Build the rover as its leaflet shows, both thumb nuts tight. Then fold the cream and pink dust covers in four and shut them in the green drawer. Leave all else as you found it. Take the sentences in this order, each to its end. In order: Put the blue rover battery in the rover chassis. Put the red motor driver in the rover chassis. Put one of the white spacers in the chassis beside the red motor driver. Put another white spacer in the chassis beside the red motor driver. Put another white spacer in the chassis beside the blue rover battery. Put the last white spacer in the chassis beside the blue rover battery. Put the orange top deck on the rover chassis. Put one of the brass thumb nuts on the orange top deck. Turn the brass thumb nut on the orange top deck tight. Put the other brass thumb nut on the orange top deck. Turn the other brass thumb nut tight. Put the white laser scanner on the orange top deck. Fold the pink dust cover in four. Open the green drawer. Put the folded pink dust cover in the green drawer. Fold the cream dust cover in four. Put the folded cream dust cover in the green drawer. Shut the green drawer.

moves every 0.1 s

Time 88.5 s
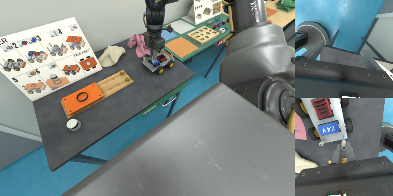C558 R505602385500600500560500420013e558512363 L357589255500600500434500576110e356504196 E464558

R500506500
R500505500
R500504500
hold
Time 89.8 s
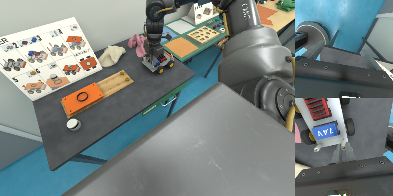C558 R505613385500600500560500420013e558518365 L357589255500600500434500576110e356504195 E464558

R500516500
R500510499e501512503
R500508499
R500506500
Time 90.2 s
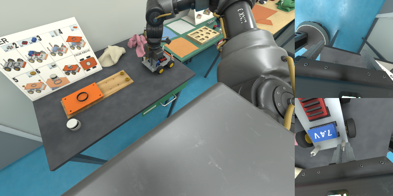C558 R505617385500600501560500420013e558523367 L357589255500600500434500576110e356504196 E464558

R500504500
hold
hold
hold
hold
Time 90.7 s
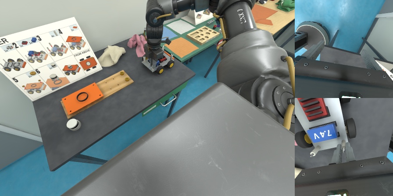C558 R505617385500600500560500420013e557523367 L357589255500600500434500576110e356504196 E464558

R500502500500500500517
hold
hold
hold
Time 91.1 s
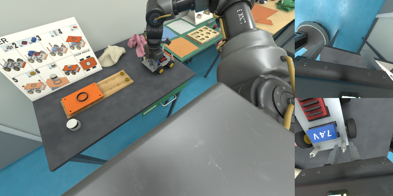C558 R505618385500600500560500420030e557523366 L357589255500600500434500576110e356504196 E464558

hold
hold
hold
R500493500
R500484500500500500503
